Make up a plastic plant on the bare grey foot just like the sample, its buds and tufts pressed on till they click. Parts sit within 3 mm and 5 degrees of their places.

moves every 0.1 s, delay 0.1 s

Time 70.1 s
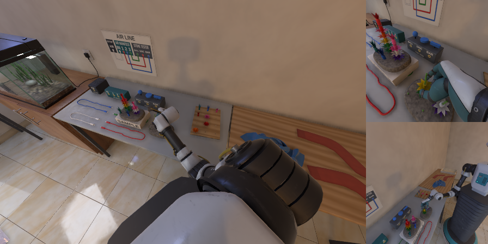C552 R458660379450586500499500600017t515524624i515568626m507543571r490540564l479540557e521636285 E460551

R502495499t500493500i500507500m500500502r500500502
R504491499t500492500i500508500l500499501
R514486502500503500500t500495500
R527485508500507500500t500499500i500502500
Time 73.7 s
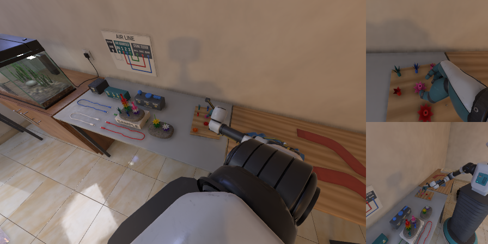C552 R549669400465587536572500570017t515524625i515569626m507543574r490540566l479539560e584612294 E460551

R496508502t500504500i501493500
R498503500t500504500
R500499499500500500500t500503499i501495499
Rt501506498i501494498m500501498r500500497l500500498
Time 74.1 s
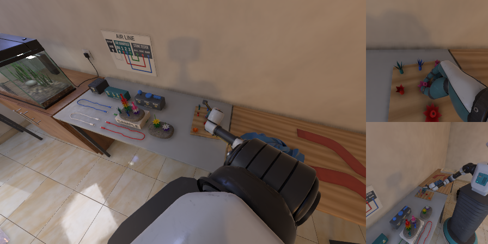C552 R548674402466587536572500570002t515533625i516559626m507543574r490540566l479539560e578618293 E460551

Ri501494498m500500497
Rt500505499i500494498m500500497l500500497
Rm500500497r500500497
Rm500500497l500500498
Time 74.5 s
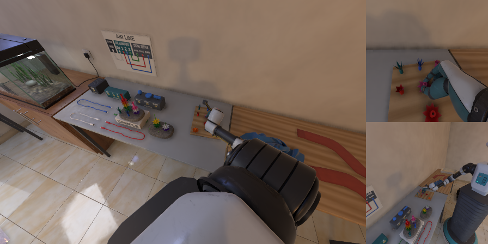C552 R548674402465587536572500570001t515535624i516557626m507543571r491540563l479540557e578618293 E460551

Rl500501498
Rm500500498r499501498
Ri501495499
Rt501504499i501496499r500501500
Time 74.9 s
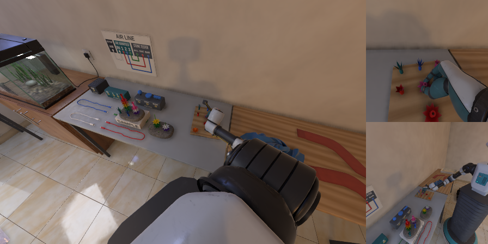C552 R548674402465587536572500570001t515534625i516557625m507544568r490540561l479540555e578618294 E460551

Rm500500501
Rt501503499i500497499r500500501l500499501
Rm500500502r500500502
R499496500t500502499i500498499m500500502l500499502
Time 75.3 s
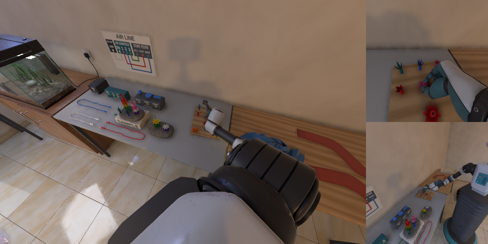C552 R548674402465587536572500570001t515534625i516557626m507544568r490541561l479540555e578618294 E460551

R499492500m500500502r500500502
R499486499t500503499i500496499
R499480499t501505499i501495499r499500500l501500500
R492476496500496500500t501506499i501494499m500500499r500500498l501501499
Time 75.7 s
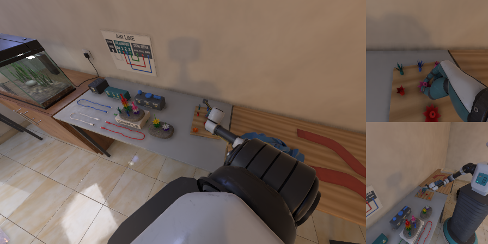C552 R548672402465587536572500570001t515534624i516557626m507544570r490541563l478539557e580617294 E460551

R481474490500491500500m500500498l501501498
R467475483500486500500t501505499r500500498
R456477480500484500500t501504499i501496498l500500499
R448480479500483500500t500503499
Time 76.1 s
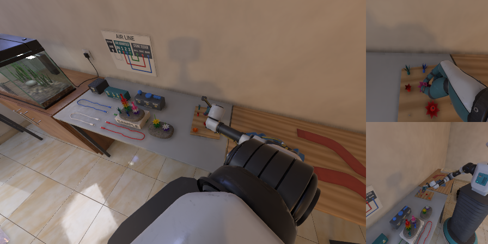C552 R541663398462587533565500576001t515535624i516557626m507544569r490541561l479540555e586611295 E460551

R444483480500482500500t500502499i500497499m500500501r500500501l500500501
R444484481500482500500i500498499r500500502
R443485482500482500500t501505499i501495499
R444485482500483500500t501506499r500500499
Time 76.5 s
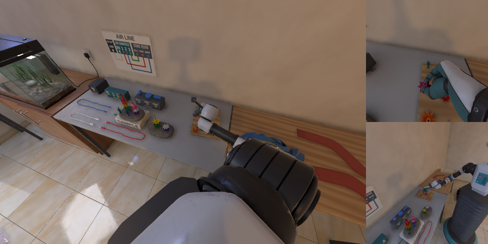C552 R521656390456587523545499589001t515534624i516557626m507544569r490541562l479540556e581617293 E460551

R443485482500483500500m500500499l500500499
R443485481500483500500i500495498m500500498
R443485481500482500500t501504499i500496499
R447486482500483500500t501503499m499500500
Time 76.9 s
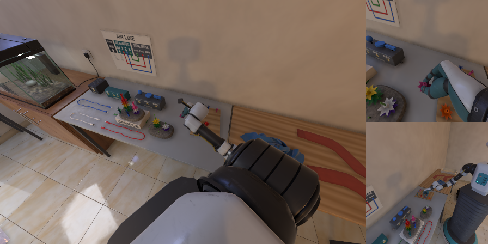C552 R499651383452587513524499597001t515535625i516557626m507544569r490541561l478540555e565628290 E460551

R456489485500486500500t500502499i500497499m500500502r500500501l501500501
R469493490500490500500m500500502r500500502
R482497494500493500500i500498499m500500502l501499502
R491499496r500500502
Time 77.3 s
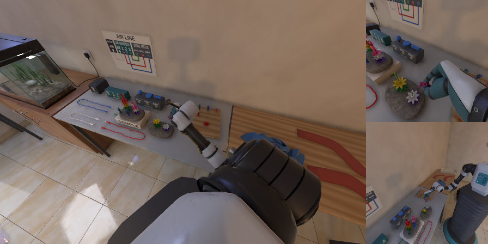C552 R482647377450587503505499600001t515534624i516557626m507544570r490541562l479540556e549634288 E460551

R497499498499498500500t501505499i501495499r499500500
Rt501506499m500500499r500500499l500500499
R500498499500500500500i501494498m500500498r500501498l500501498
R499499499t501505499i501495498r500501498
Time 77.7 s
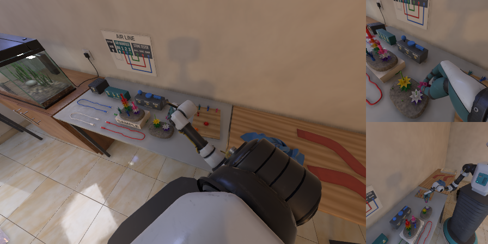C552 R480647376450587501501500600001t515534624i516557626m506544570r490541563l479539557e547634289 E460551

Rt500503499i500496499
R498499498t500503499i500498499
R492500494t500502499m500500501r500499501l500499501
R485502489m500500502r500499502l500499502
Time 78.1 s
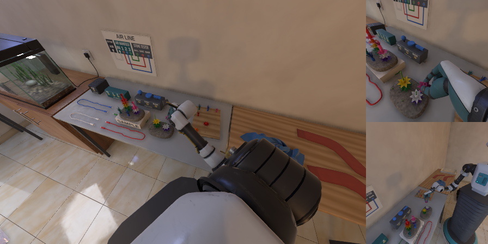C552 R480647376450587501502500600001t515534624i516557626m506544569r490541561l479540555e546634288 E460551

R484502488t501504499i501496499
R487503490t501506499i501495499l501500500
R493504495m500500498r500501499l501501499
R497506498i501494498r500501498l500501498
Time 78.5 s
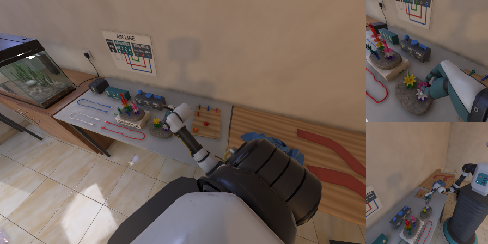C552 R475648373450587501502500600001t515534624i516557626m506544571r490540563l478539557e539637284 E460551

R500506499t500504499i500495499m500500498
R500506499t500503499i500496499
R500505499i500497499l501500500
R499506499t500502499m500500501r500500501l501499501
